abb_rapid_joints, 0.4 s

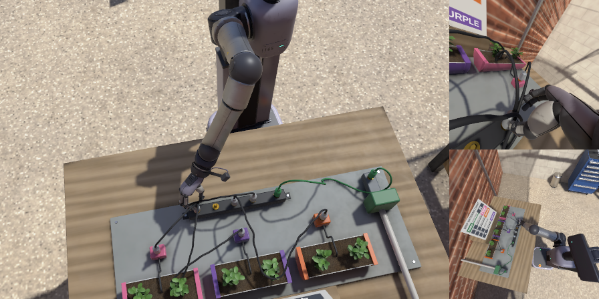R joints 119 2 -28 104 19 18 52, 512 -407 922, 35 1 -94, 27 -96 9, 30, tips 13 18 105, 20 61 106, 5 60 105, -8 34 56. Torso joints 832. Base. Camera 987 -450 2263, -42 13 -90, 30 95 0
MoveAbsJ [119.4,1.9,-28.5,103.6,19.1,18.4,51.5], vmax, fine, tool0;
g_MoveTo 30.3;
Set_thumb [12.7,17.7,104.6];
Set_index [19.8,60.8,105.6];
Set_middle [5.4,60.4,105.2];
Set_ring [-8.3,33.7,55.6];
Set_torso [832.4];
Set_base [0.0,0.0,0.0];

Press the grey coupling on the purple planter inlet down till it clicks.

MoveAbsJ [129.8,9.3,-29.5,110.3,6.9,21.5,47.6], vmax, fine, tool0;
Set_thumb [12.6,17.9,104.6];
Set_index [20.4,61.3,105.3];
Set_middle [5.3,60.5,105.2];
Set_ring [-8.3,33.7,55.7];
